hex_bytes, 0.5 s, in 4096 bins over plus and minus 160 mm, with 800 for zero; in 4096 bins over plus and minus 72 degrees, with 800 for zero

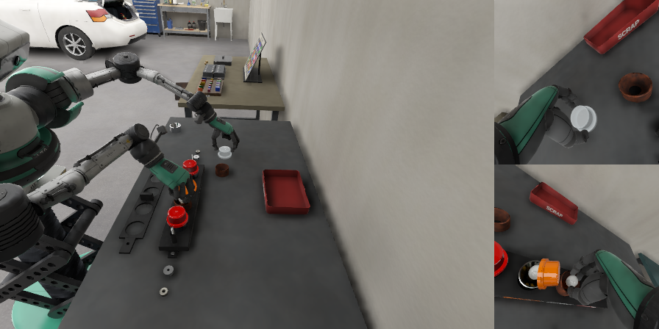R -174 530 559, 1 100 0, 96 -1 -27, 19, tips 15 29 125, 24 64 126, 6 62 126, -10 40 67, -21 39 59. L -68 559 892, 0 100 0, -100 0 -2, 54, tips 14 -13 124, 24 -81 125, 6 -81 125, -10 -42 59, -22 -41 53. Base. Camera 596, 3 58 81, 100 -5 0

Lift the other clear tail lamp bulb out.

8037F8807800800800FE282695E77D7E07447C27F776F7AD8027FE7B280980F7C97FD8066608008008006E080080080080080D80080080080080280783D80680C839800800800
